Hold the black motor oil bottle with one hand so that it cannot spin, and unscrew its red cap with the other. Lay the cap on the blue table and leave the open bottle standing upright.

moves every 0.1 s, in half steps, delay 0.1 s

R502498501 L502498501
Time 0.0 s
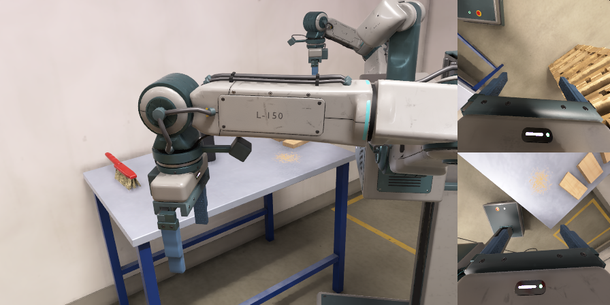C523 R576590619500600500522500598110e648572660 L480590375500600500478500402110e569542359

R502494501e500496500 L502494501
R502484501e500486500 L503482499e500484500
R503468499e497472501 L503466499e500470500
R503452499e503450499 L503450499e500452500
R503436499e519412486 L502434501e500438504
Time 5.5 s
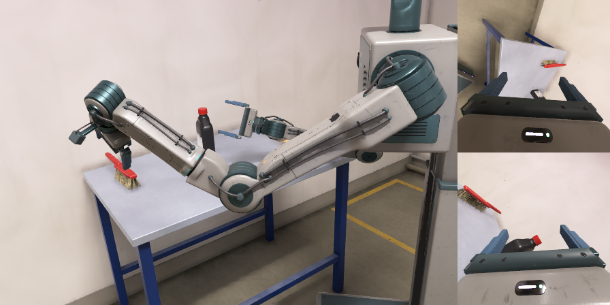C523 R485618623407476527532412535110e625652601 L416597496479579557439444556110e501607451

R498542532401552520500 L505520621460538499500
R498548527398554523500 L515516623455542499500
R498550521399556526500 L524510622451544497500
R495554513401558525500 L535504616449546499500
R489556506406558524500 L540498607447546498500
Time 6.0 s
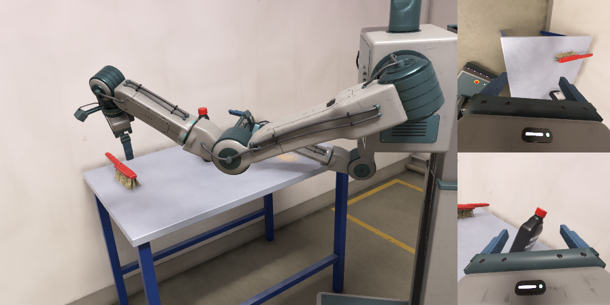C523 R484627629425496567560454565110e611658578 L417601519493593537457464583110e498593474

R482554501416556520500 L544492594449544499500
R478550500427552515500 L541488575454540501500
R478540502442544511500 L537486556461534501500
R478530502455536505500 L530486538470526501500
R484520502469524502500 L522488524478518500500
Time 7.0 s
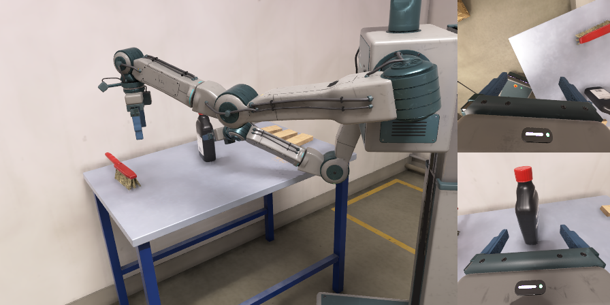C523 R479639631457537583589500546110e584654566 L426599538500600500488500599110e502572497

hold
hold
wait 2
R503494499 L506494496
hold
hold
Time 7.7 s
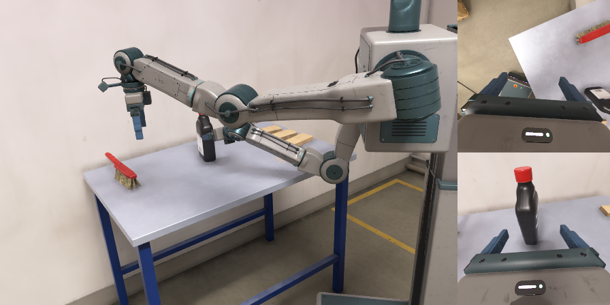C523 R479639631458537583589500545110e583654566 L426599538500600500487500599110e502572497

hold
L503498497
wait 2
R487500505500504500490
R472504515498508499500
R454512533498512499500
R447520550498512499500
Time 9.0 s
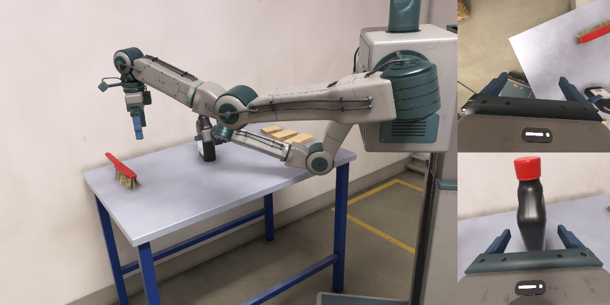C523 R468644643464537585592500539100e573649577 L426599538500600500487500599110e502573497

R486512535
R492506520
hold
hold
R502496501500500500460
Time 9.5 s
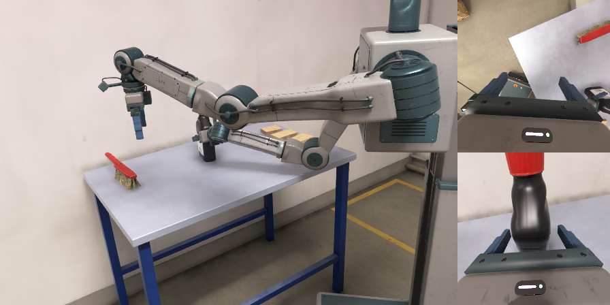C523 R465648650464538585592500539100e571646582 L426599538500600500487500599110e502573497

R503496499500500500460
R503496499500500500460
hold
hold
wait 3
R501496498500500500460
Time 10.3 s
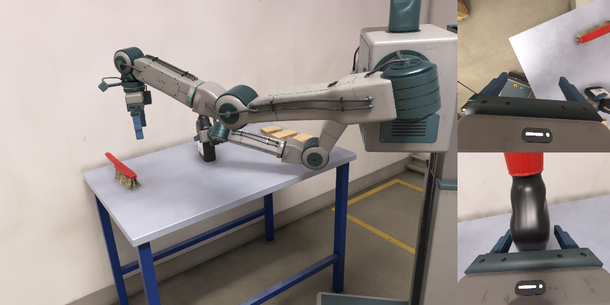C523 R465648651464538585592500539074e571646583 L426599538500600500487500599110e502573497

R501496498500500500460
R501496498500500500490
R501496498499500502490
R501496498499500502490
hold
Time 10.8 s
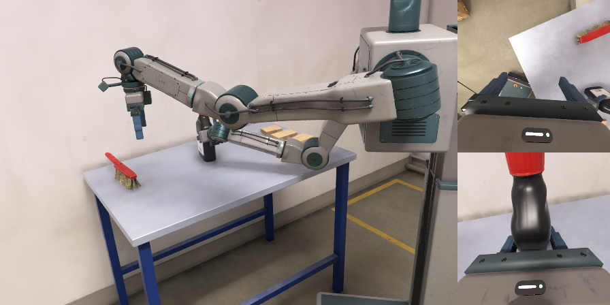C523 R465648651464538585592500539058e571646583 L426599538500600500487500599110e502573497

hold
hold
hold
hold
hold
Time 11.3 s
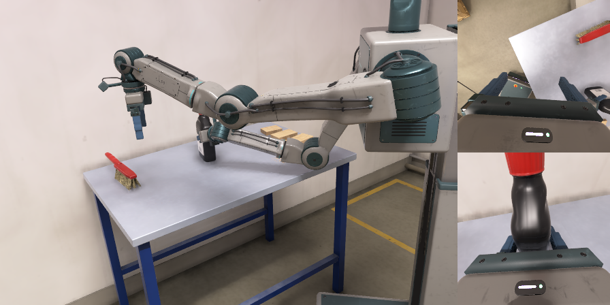C523 R465648651464538585592500539058e571646583 L426599538500600500487500599110e502573497

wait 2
R503484493500498500500
R507470483500494500500
R516452466499488502500
R528438447501480503500
R542446418504470502490
R553458392504460502490
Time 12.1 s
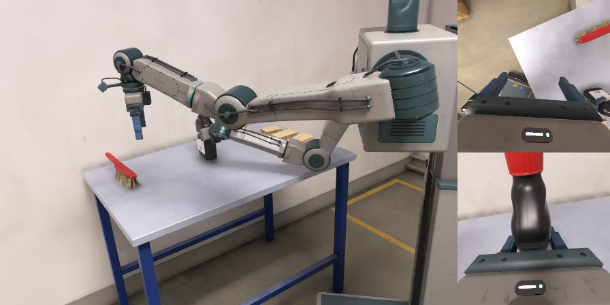C523 R466644647460539583590500543057e573648581 L426600538500600500487500599110e502573497

R555476376504454502490
R553484370503450503500
R547488370501450503500
R540488371501448503500
R530488374501448503500
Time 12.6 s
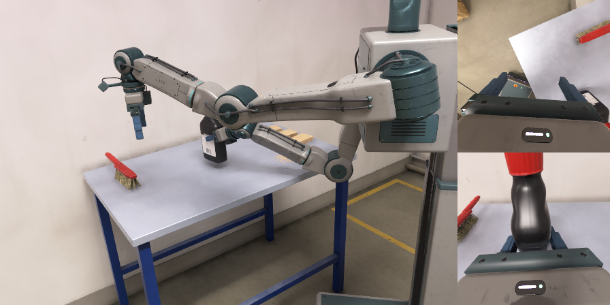C523 R476640623435539566571500570057e594657567 L426599538500600500487500599110e502573497

R522490377503448503500
R512492380503448503500
R505492383503448503500
R498492384501448503500
R490492388501448503500
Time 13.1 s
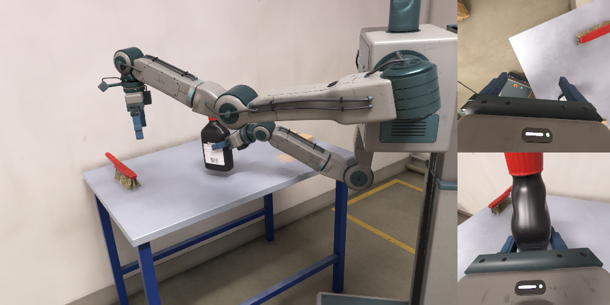C523 R479640602418539543546500589057e603658558 L426599538500600500487500599110e502573497

R480492390501446503500
R472492394501446503500
R464494397501446503500
R457494398500448504500
R449494402500448504500
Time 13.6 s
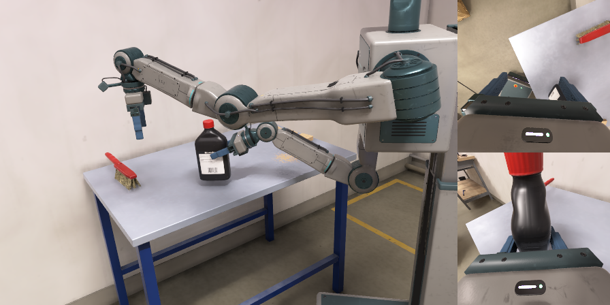C523 R475640582409539512513500599057e604658552 L426599538500600500487500599110e502573497

R442494405500448504500
R432494407501446503500
R424494411499446502500
R416494414499446502500
R409494415499448502500
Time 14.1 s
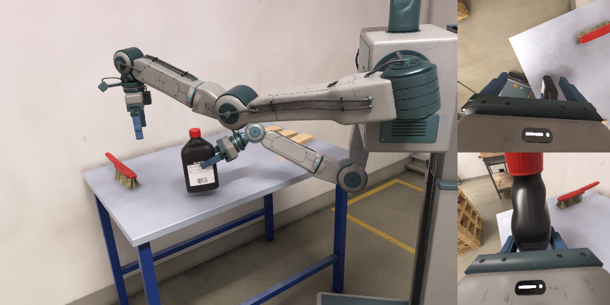C523 R462641562411539477475500597057e590655554 L426599537500600500487500599110e502573497

R400492418498448504500
R394490422498448504500
R391490428499450502500
R395490435499454502500
R403488445499460502500
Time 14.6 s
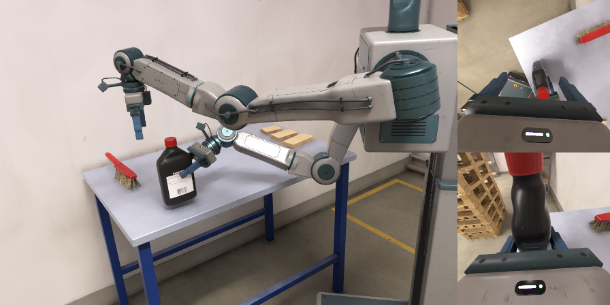C523 R444642549422538450446500584057e572649558 L426599537500600500487500599110e502573497

R417488455499466502500
R436486465499474502500
R454488475499482502500
R474488485499488502500
hold
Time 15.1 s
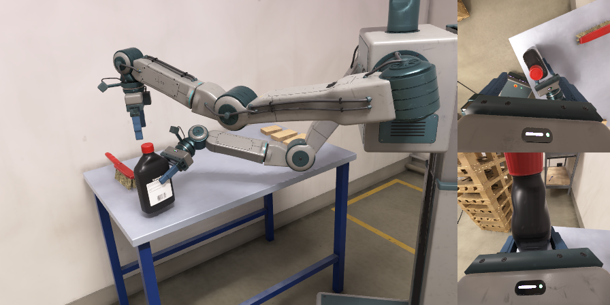C523 R428642540435538434429500570057e553637562 L426599537500600500487500599110e502573497

hold
hold
hold
hold
R503492497497500503500
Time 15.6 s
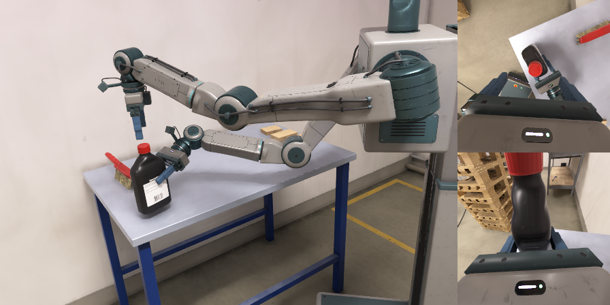C523 R426641539437538433427500568057e550635563 L426599537500600500487500599110e503573497

L505498498499500502460
L505510498501500503460
L504526500502500501460
L504544502
L502558501500500500463
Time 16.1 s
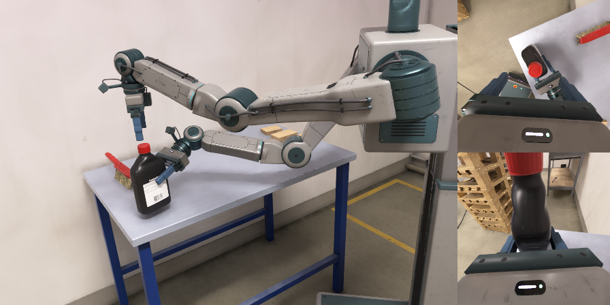C523 R426641539437537432427500568057e550635563 L426601538500600500487500599100e503575497

L502560501
L502554501
L502540501
R504490500 L504528500
hold
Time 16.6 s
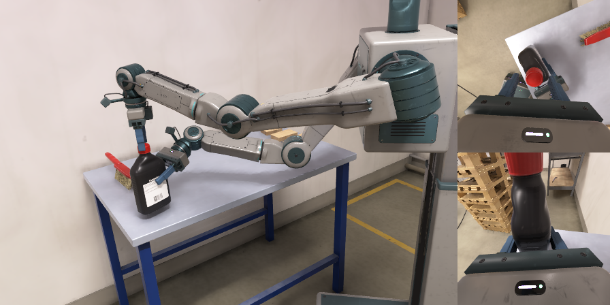C523 R426642539437537432427501568057e550635563 L425612538500600500487500599063e504579497

L505504498
hold
L505498498500500500460
L505496498500500500460
L505496498499500502460
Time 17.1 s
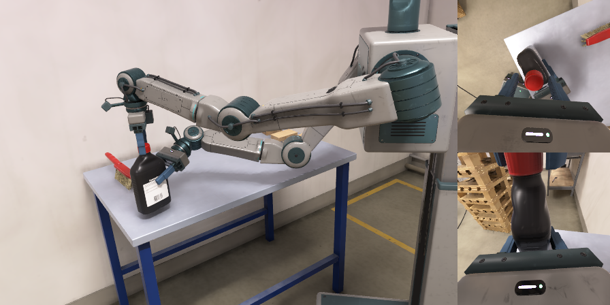C523 R426641539437537432427500568057e550635563 L425614538500600500487500599063e504580497

hold
hold
L505496498502500501460
L505496498500500500490
L505496498500500500490
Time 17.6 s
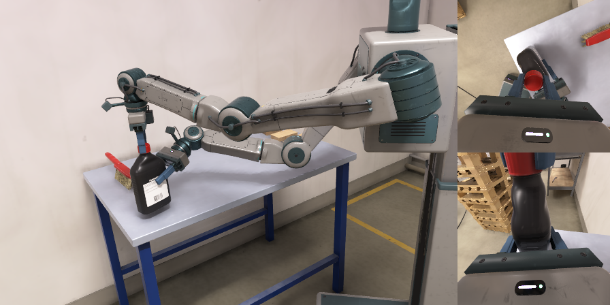C523 R426641539437537432427500568057e550635563 L425614538499600500487500599039e504580497

L505496498500496500490
L505494498500478500500
L505494498502454501500
L505494498502422501500
L505494498502396501500
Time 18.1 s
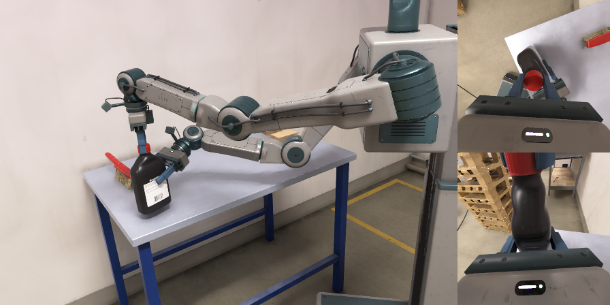C523 R426641539438537431426501567057e550634564 L425614538500600500480500598039e504580497

L505494498502376501500
L505494498502364501500
L505494498501358503500
L504494500501354503500
L504496500501354503500
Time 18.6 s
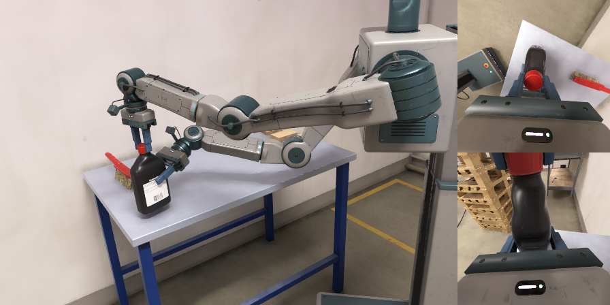C523 R426641539436537432427500568057e550635563 L425614538501600500417501556039e504580497

L503496499503352503500
L503496499502352505500
L503496499500352504500
L501496498500352504500
L501496498500352506500
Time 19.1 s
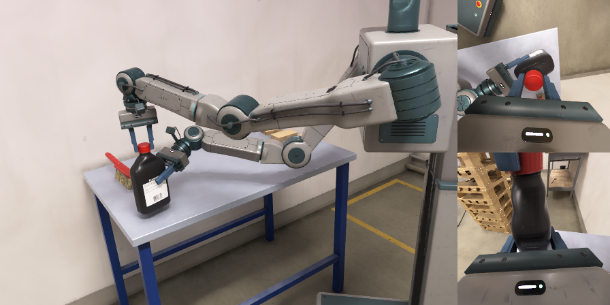C523 R426641539436536432427500569057e550635563 L426614538502600500407502463039e504579497

L501496498500352506500
L501496498498352506500
L499496497498352506500
L500494496498352506500
L502494496498352506500
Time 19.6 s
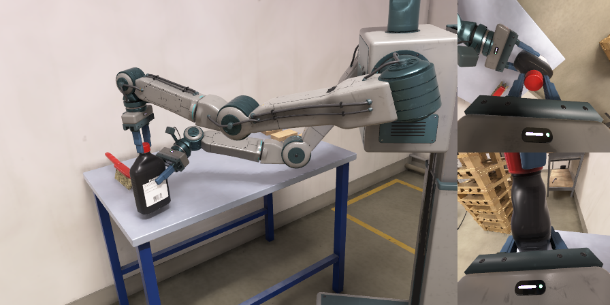C523 R426641539436536432427501569057e550635563 L426614538502600501479502402039e504579497

L502494496497352503500
L502496496497352503500
L502496496497352501500
L502496494497352503500
L502494494497352501500
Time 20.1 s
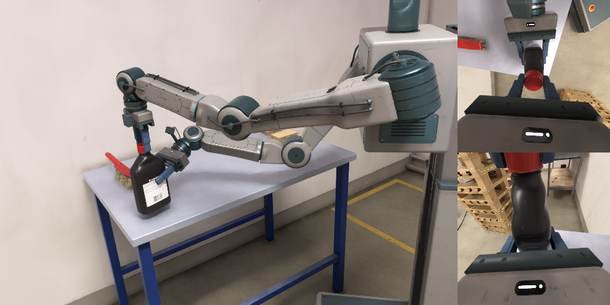C523 R426641539437537432427501568057e550635563 L425614539501600501569500428039e504580497

L502494494497352501500
L502494494497354501500
L504494495497358501500
L504494495499364502500
L504494495499376502500
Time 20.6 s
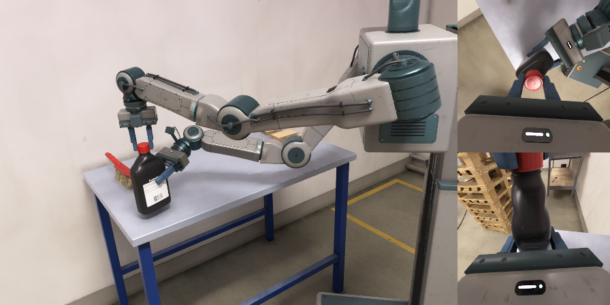C523 R426641539437537432427500568057e550635563 L425614538500600501597499525039e504580497

L506494496499396502500
L506490496500428500500
L506486496
L505486498
L505488498
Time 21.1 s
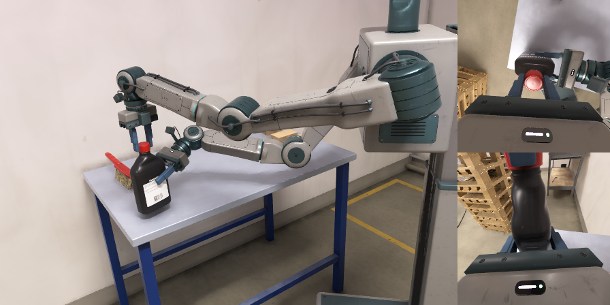C523 R426641539437537432427500568057e550635563 L425613538500600500570500572039e504580497

hold
hold
hold
hold
hold
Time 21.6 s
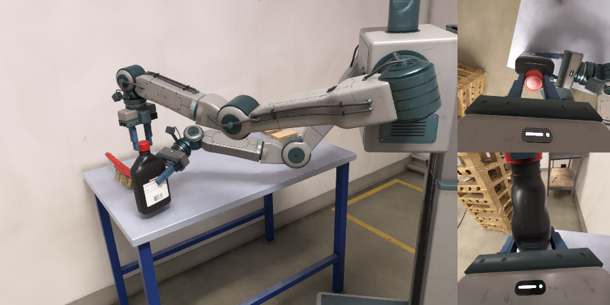C523 R426641539437537432427500568057e550635563 L425612538500600501568500574039e504579497

L508494497
hold
hold
L507494499
hold
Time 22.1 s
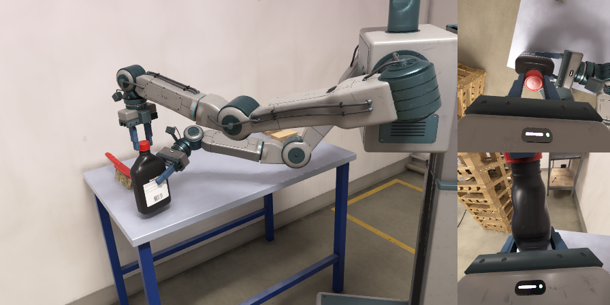C523 R426641539437537432427500568057e550635563 L425612538500600501568500574039e504580497

hold
L505478498
L504458495
L494432489504496502500
R504492500497502501500 L483422478507494503500
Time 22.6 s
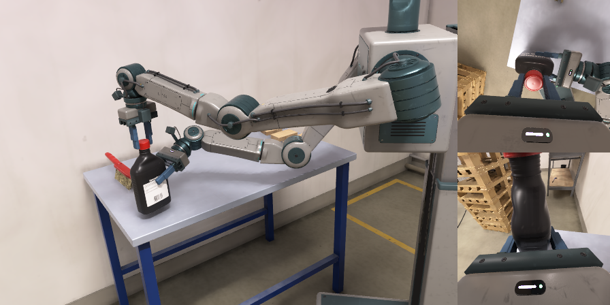C523 R426641539437537432427500568057e550635563 L425610538500600501568500573039e504579497

R516490504499506502500 L466450462510496506500
R530492510499510502500 L455494451511502509500
R554492520499518502500 L464554455507510509500
R577492534499526502500 L483598467501518509500
R600492547499536502500 L506626485495522507500
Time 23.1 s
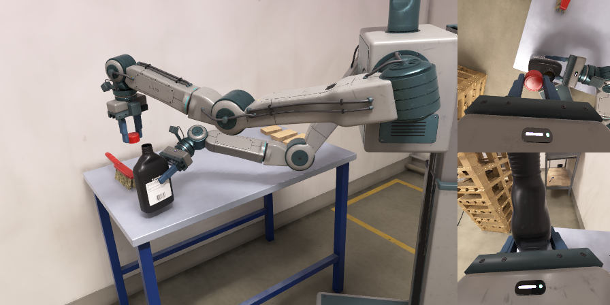C523 R431641541433538436432500573057e558640561 L418606532496600506568498573039e501578492

R618490559499544502500 L523636496492524503500
R625488569497550501500 L535638504493524501500
R623488574497552503500 L546636508494524500500
R615488577498554504500 L557634515496522500500
R607490581498554504500 L563632521498518499500
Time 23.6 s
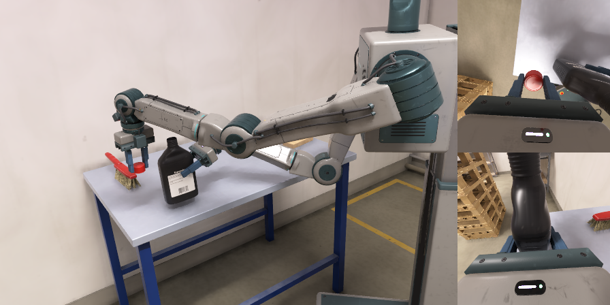C523 R452641554417538459456501590057e583653556 L422633531495600503579502561039e508596493

R600488584499554502500 L565630526502512496500
R592488587499554502500 L560628527504508495500
R582488590499554502500 L546620521
R572488592499554502500 L528610511
R562488597501556503500 L514592503
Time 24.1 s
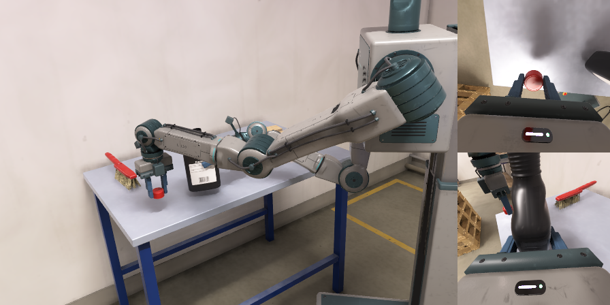C523 R468640568408538488487501599057e598657553 L432656536497600504583500556039e515608494

R554488600501556503500 L506574500
R545490602501556503500 L505550498
R537488604501554503500 L503530497
R529488609501554503500 L503514497
R522490610501554503500
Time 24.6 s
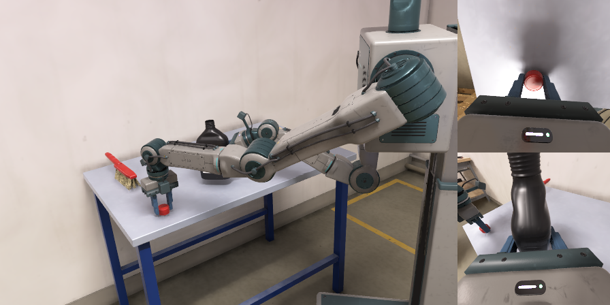C523 R478640590411538524527501596057e606658554 L433671537498600504583500555039e516610494

R510490614501556503500
R502490617501556503500
R491490622501556503500
R484492623502554501500
R474490628502554501500
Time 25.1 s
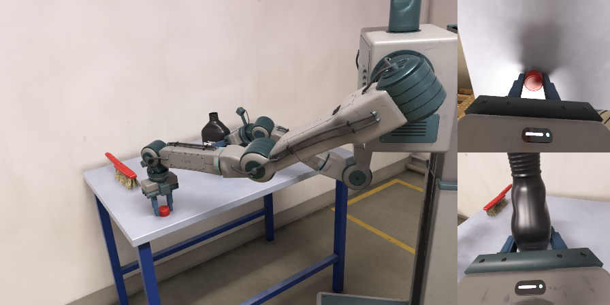C523 R479640610423539551556501583057e600658561 L433671537498600504583500555039e516610494

R467490629504554502500
R456488633504556502500
R452490634504554502500
R451500620502548501500
R457512601502540501500
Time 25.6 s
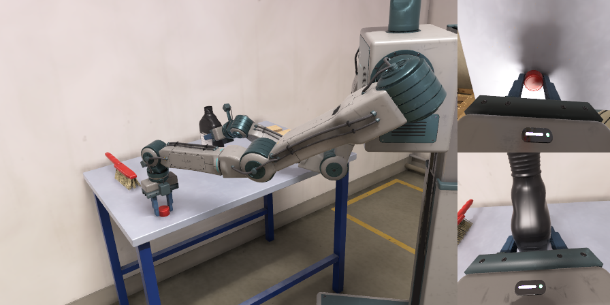C523 R472640635447539575582501558057e583653575 L433671537498600504583500555039e516610494

R468526573502530501500
R478532549502520501500
R488528530502512501500
R493518517
R499506508
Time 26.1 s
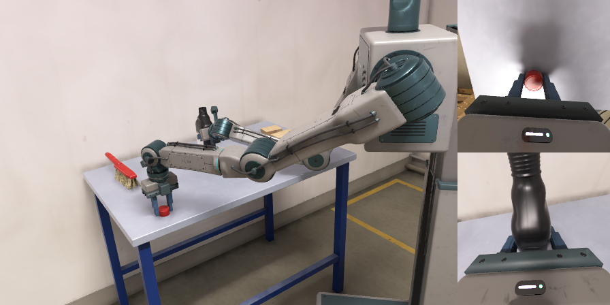C523 R465646649463539584592501540057e571647582 L433671537498600504583500555039e516610494

hold
R502502501503502499500
hold
hold
R502500501500500500500
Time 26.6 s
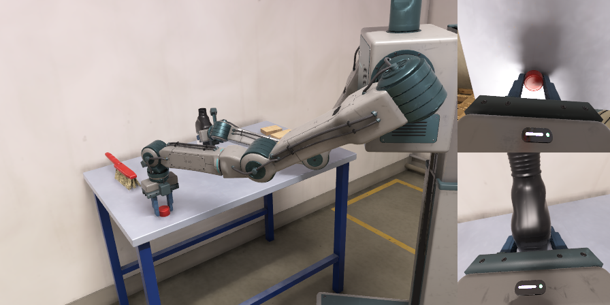C523 R464647650464537585592501539057e570646582 L434671537497600504583500555039e516610494

R501494498
hold
hold
hold
hold
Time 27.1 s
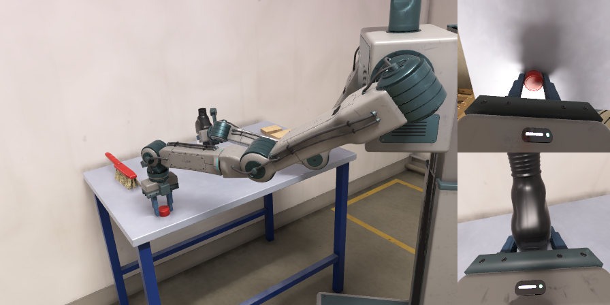C523 R464647650464537585592501539057e570646582 L433671537498600504583500555039e516610494

hold
hold
hold
R502494496499500502538 L503498499502500501534
R501496498500500500500
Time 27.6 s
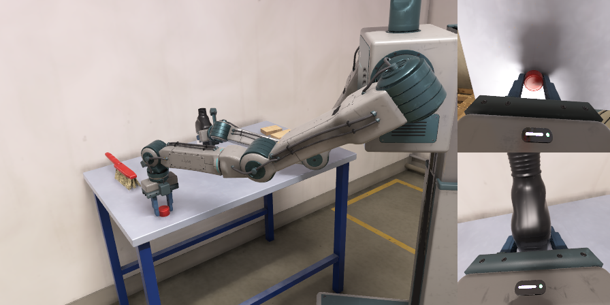C523 R464647650464538585592501539057e570646582 L433671537497600504583500555039e516610494

hold
hold
hold
R503498499
hold
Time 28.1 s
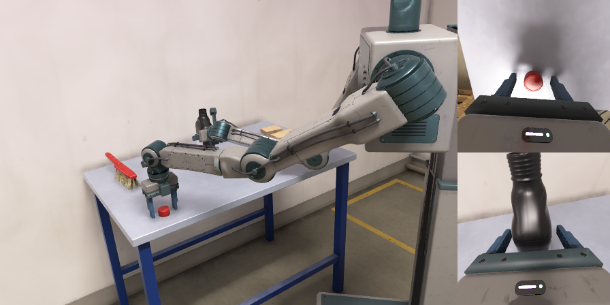C523 R464647650464538585592501539095e570646582 L433671537497600505583500555073e516610493

R508494486 L503482497
R515488467 L504464495
R527476440 L504436495
R538464412 L505410493
R543456401 L505398493
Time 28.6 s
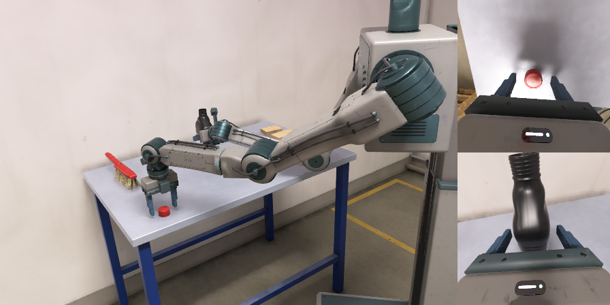C523 R466646647464538585592500539095e572647580 L434668537497600505583500555073e517611494

R542454403 L505400493
R537460420 L503414493
R528470436 L502432494
R519478458 L503454497
R512488475
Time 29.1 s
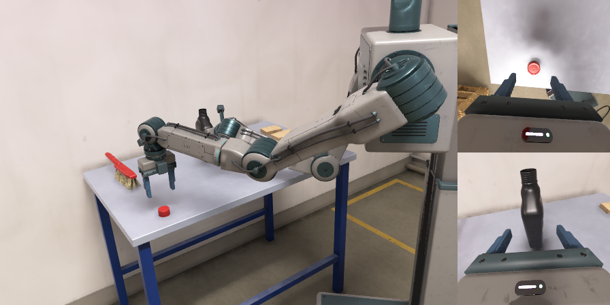C523 R473639630464538585592500539095e576651565 L434651536497600505583500555073e517610495

L503486499
R504496495
hold
hold
hold
